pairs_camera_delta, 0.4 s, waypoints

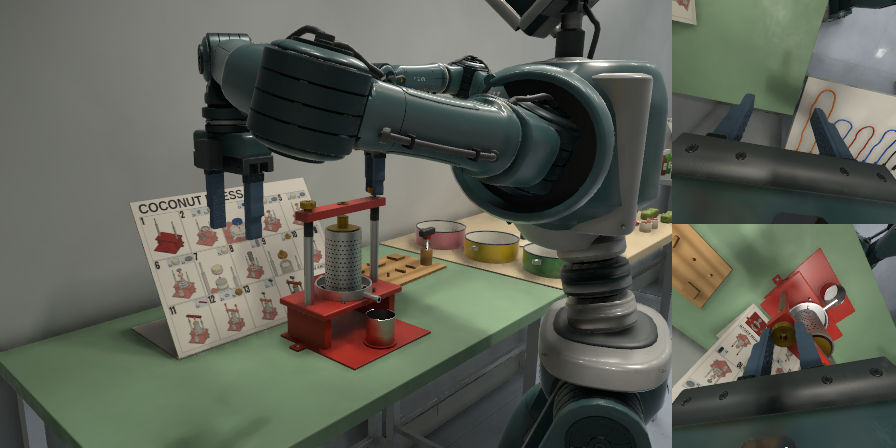R 77 -73 1181, 0 97 24, 32 23 -92, 27. L -132 0 777, 0 97 24, 70 17 -69, 70. Base. Camera 485, 0 -97 -24

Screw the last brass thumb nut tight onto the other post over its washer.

R: position x=+0 y=+1 z=-1 rotation rx=+0.2 ry=+38.2 rz=+9.3 grip=-9 | L: position x=+0 y=+0 z=-1 | base forward=+0 left=+0 turn_left=+0.0
